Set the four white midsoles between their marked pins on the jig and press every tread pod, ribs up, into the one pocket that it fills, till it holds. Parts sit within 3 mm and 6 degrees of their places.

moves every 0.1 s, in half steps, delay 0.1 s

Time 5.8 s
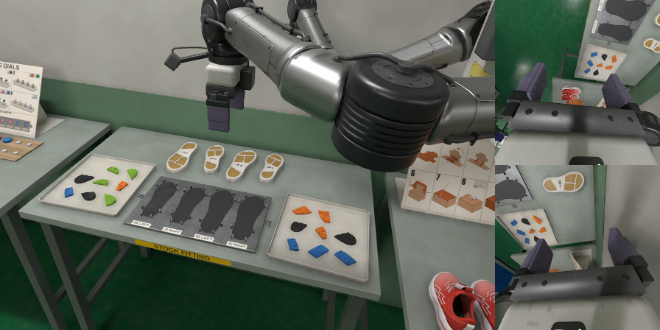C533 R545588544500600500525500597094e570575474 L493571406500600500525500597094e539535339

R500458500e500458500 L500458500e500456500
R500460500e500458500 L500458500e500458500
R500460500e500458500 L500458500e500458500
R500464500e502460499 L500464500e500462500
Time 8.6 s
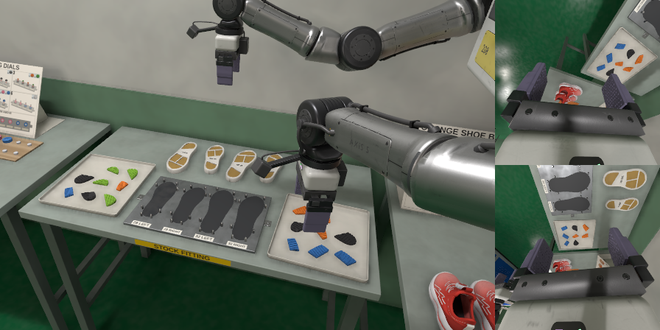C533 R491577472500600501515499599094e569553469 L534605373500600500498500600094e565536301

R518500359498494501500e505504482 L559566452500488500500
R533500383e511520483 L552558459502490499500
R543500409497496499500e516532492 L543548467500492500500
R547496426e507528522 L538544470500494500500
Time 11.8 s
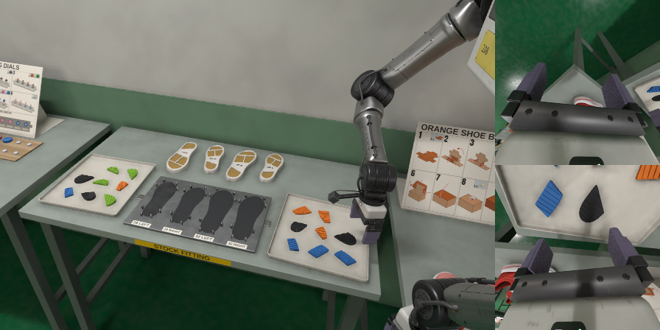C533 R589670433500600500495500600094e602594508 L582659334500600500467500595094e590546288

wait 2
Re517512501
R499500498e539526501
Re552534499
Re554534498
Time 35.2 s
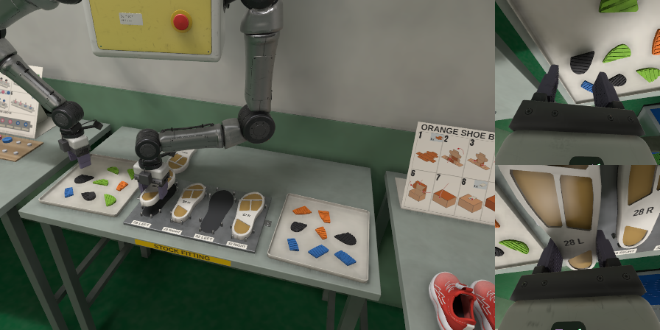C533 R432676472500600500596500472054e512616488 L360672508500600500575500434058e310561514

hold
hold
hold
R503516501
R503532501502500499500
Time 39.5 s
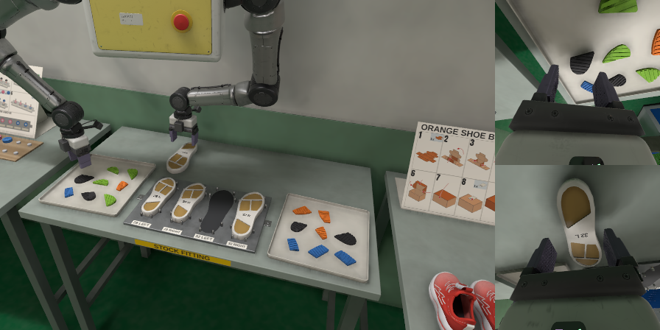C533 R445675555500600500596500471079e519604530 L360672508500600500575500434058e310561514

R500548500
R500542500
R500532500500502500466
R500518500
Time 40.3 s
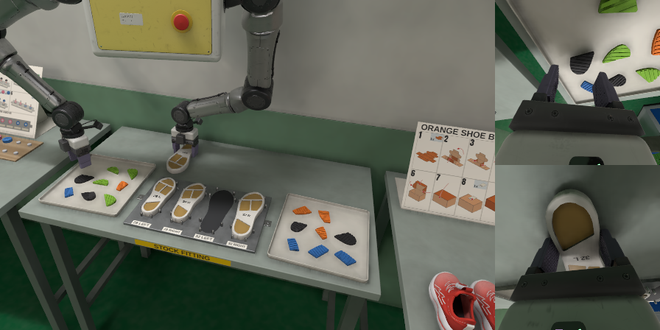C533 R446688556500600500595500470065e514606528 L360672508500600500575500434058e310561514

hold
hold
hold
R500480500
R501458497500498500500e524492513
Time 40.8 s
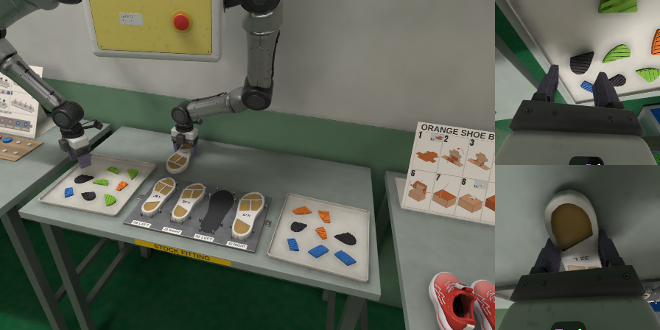C533 R446688556500600500595500470061e514606528 L360672508500600500575500434058e310561514

R507438489500488500500e538488516
R510430475500476500500e546486515
R520442448500454500500e550486509
R528460426499432498500e552484509
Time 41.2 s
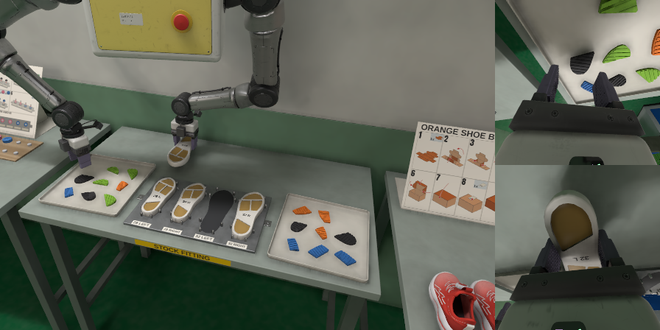C533 R447677553500600500598500478061e520604530 L360672508500600500575500434058e310561514

R535480409499414498500e551484507
R536490400500406500500e545484507
R538498395498404501500e538484510
R538500395497404499500
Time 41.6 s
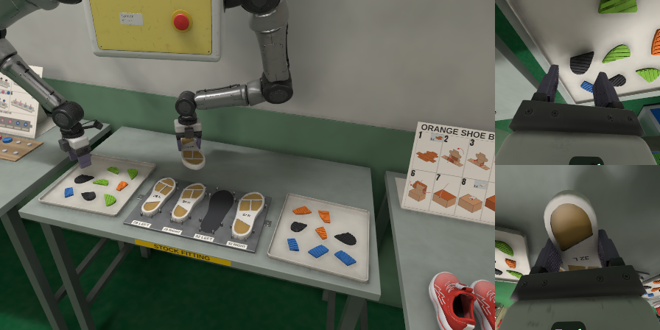C533 R453671536500600501594500533061e531601532 L360672508500600500575500434058e310561514

R540500398499404498500
R537500397500404500500e511488513
R539500397500404500500e502488516
R539500397499404498500e493492515
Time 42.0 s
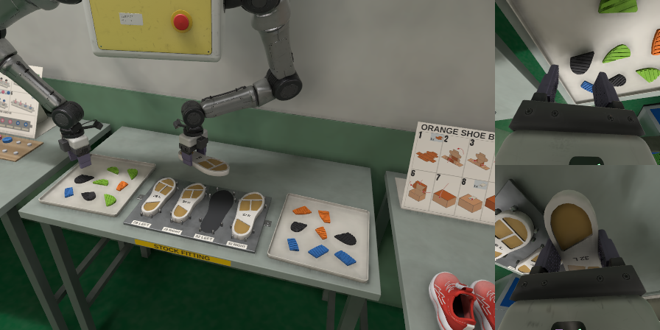C533 R461671515500600501552500585061e536598534 L360672508500600500575500434058e310561514

R539500397499404498500e499506492
R539500397500404500500e515520459
R539500397498406501500e529528432
R539502397499406498500e533528420
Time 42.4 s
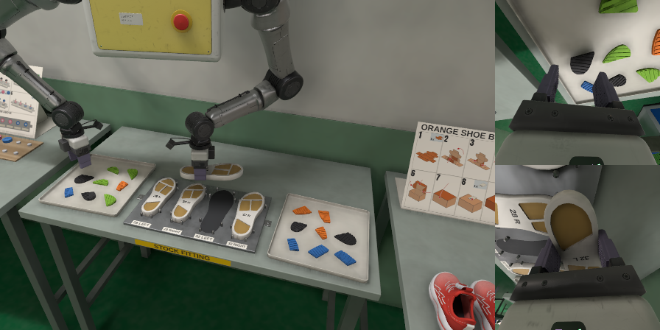C533 R469671494500600501487499599061e536599532 L360672508500600500575500434058e310561514

R537506397500406500500e530526417
R535510398500406500500e530522417
R536514404500410500500e529518415
R533516414500420500500e529512415
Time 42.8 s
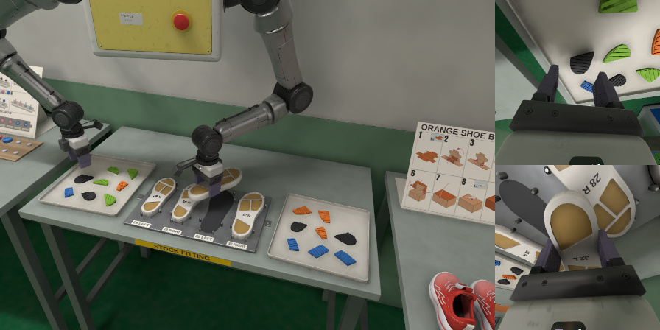C533 R476672473500600500428500569061e543604516 L360672508500600500575500434058e310561514

R524516438500442500500e522506432
R514516461500462500500e515504454
R505510483501482502500e507502478
R502504495
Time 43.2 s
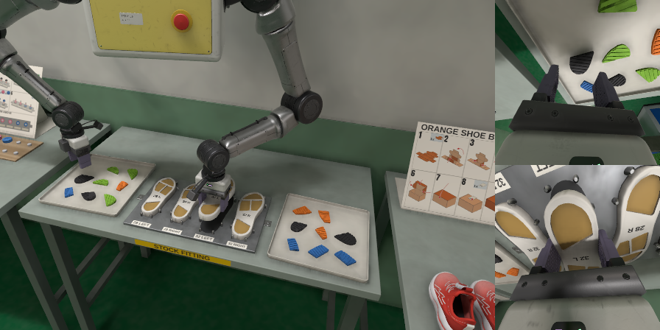C533 R482675459500600500405500532061e547606502 L360672508500600500575500434058e310561514

hold
hold
R500514500e503502484 L500522489500498500500
R500530500e505502473 L501546480500496500500
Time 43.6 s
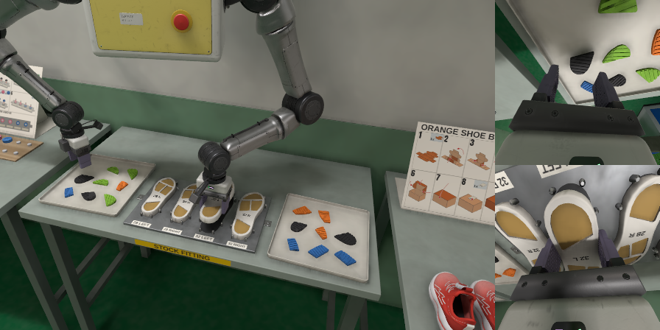C533 R482676458500600500404500529061e548606501 L360672508500600500575500434058e310561514

R504534499e502502476 L504556482500496500500
R502526499 L501548491
R499520503502500499500 L500538500
R498516501 L498532501
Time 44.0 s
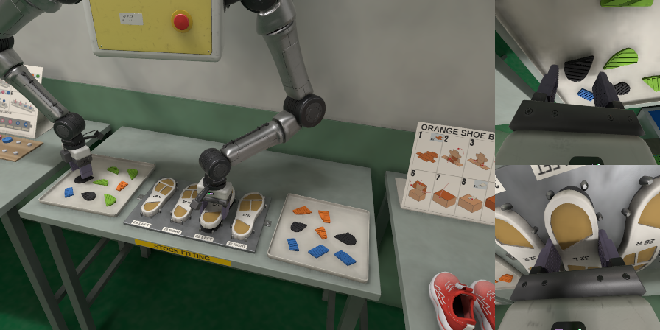C533 R482682458500600500404500529061e548606497 L360681505500600500577500436058e314569514

R502514499 L500522500
R501512502500500500513 L500512500500500500472
R500508500 L500506500
R500504500
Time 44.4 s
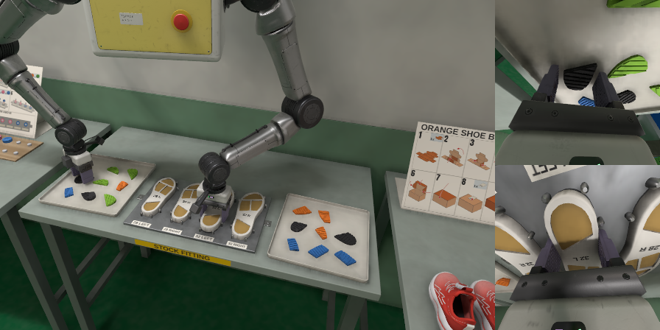C533 R482685458500600500404500529061e547607496 L360686505500600500577500436058e316572514

hold
hold
hold
hold
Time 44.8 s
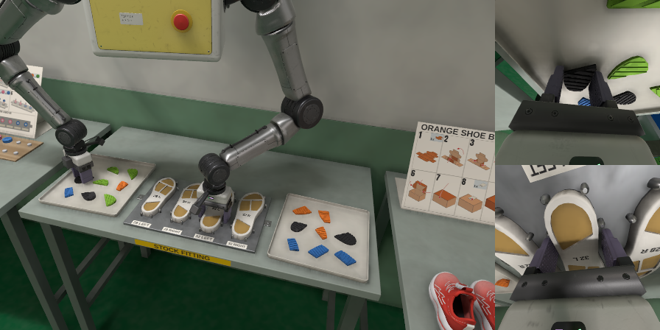C533 R482685458500600500404500529074e547607496 L360687505500600500577500436043e316572514

hold
hold
R500482500 L500486500
R502462499 L502468499
R508450497500504500500 L514444493500498500500
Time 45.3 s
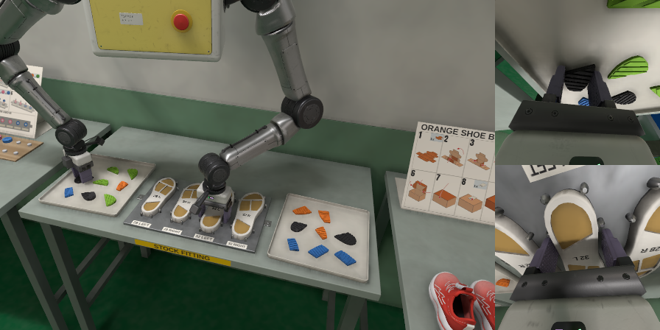C533 R482684458500600500404500529074e547607496 L360686505500600500577500436041e316572514

R517454494500510500483 L532432484500496500500
R533464486500522500500 L564440471500494500500e497498499
R548476480500530500500 L592460460500492500500e520532503
R561488474500536500500 L616480451500490500500e544566503
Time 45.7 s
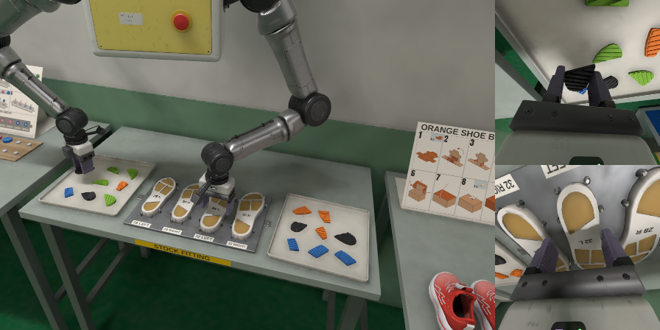C533 R485675457500600500407500536074e553604495 L366674502499600500578500438041e313567513

R564494472500540500500 L626492444500488500500e561584497
R564498472500542500500 L629496440500486500500e575594494
R567498474500542500500 L628498441500486500500e583592487
R566500472500542500500 L626500444501488497500e591590482
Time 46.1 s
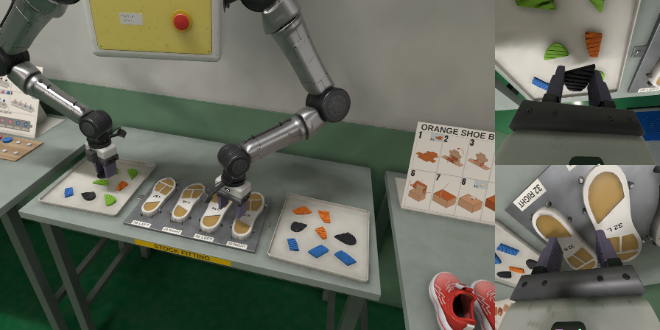C533 R498673452500600500420500560057e565597487 L391671491499600500583500445041e324583512

R566500472500544500500 L628500441499488498500e599586473
R564500472500544500500 L626500442500488500500e605582466
R567500474500542500500 L628498441500486500500e611574460
R566500472500542500500 L628500443500488500500e613564455
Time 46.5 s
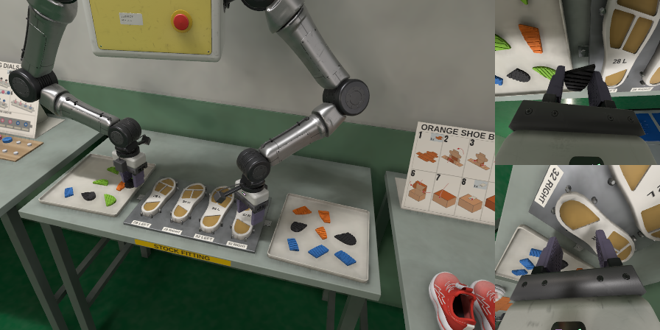C533 R511673446500600500442500582057e574588481 L417671480500600500588500452041e344601507

R564500472500542500500 L626500444500488500500e616554450
R564502472500542500500 L626500442500488500500e619546446
R566504472500542500500 L626500442500486500500e620534444
R566504472500542500500 L626502442499486498500e621524441
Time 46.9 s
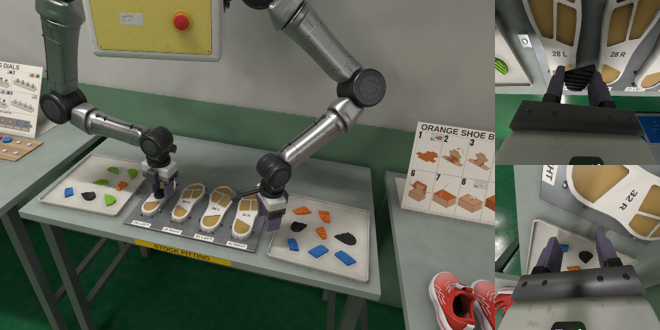C533 R525673441500600500469500595057e581580476 L443671468500600500592500461041e368612497

R564508472500542500500 L626504444499488498500e621514441
R560514476498540501500 L619506446500490500500e616504443
R554516478498536501500 L606506453500490500500e607496449
R541518483500526500500 L577508466499492498500
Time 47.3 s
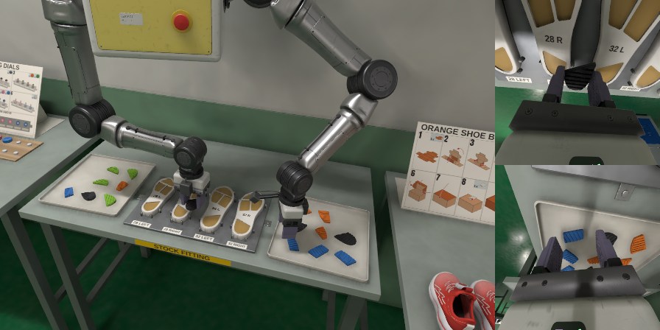C533 R538675435500600500498500600057e585574472 L468672456500600500595500469041e393616485

R526516489500516500500 L548508479499494498500
R507510495 L518504491
hold
R500500500 L500500500
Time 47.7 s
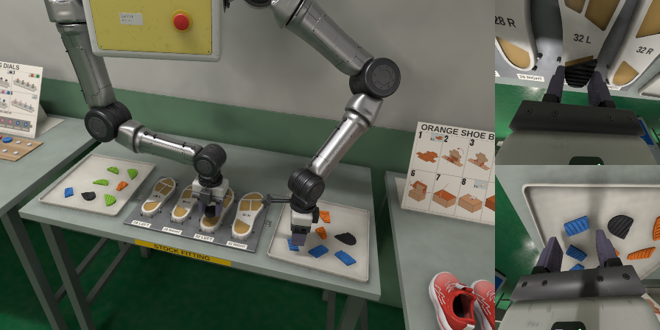C533 R544678433500600500512500599057e586572470 L480673451500600500596500473041e404614479

R500500500
R500504500 L499500498
R498518501 L497500492
R498532501 L493502486500502500500
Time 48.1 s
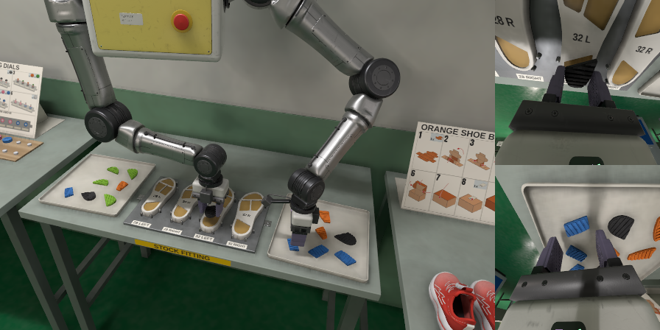C533 R544679432500600500512500599057e586573470 L480673451500600500596500473041e404614479

R498536501 L493518486
R498532501 L495532493
R500522500500502500500 L500532500
R500512500500502500472 L503522501
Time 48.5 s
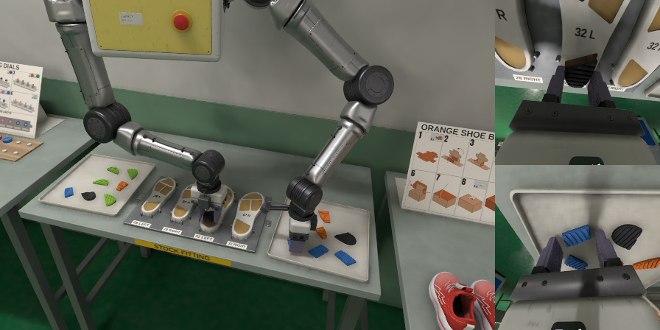C533 R544686433500600500512500599057e583577469 L479678449500600500596500472041e404614478

R502506499 L500516500
L500512500
L500512500
L500514500e508500505
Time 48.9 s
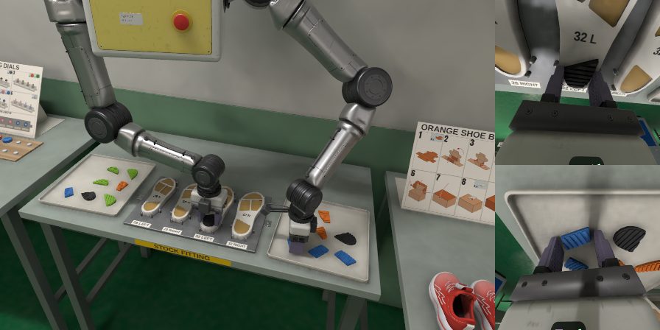C533 R544687433500600500512500599048e582578469 L479681449500600500596500472044e405614477

L500518500
L498520501
hold
L498516501498502501510
